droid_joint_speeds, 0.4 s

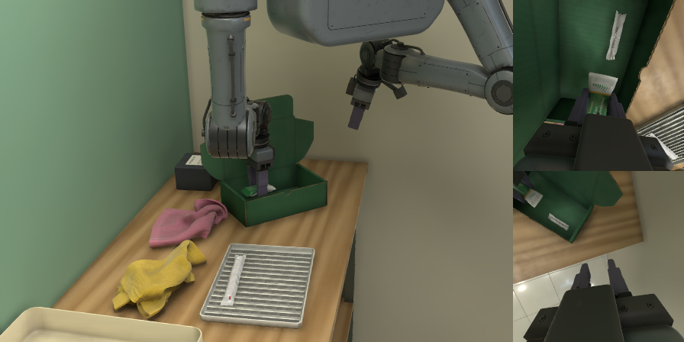R joints -38 13 -13 138 18 -76 -45, 287 -227 242, 38 1 -93, 66 -71 26, 34. L joints 1 2 -32 84 -15 -84 -43, 359 37 76, 0 0 -100, -100 0 0, 36. Torso joints 713. Base. Camera -1026 727 778, 83 -41 -39, -46 -89 -3

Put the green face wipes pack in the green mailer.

[0.00, 0.00, 0.00, 0.00, 0.00, 0.00, 0.00, 0.63, 0.14, 0.00, -0.12, -0.51, 0.07, 0.42, 0.02, 0.44, 0.000, 0.000, 0.000, 0.000]
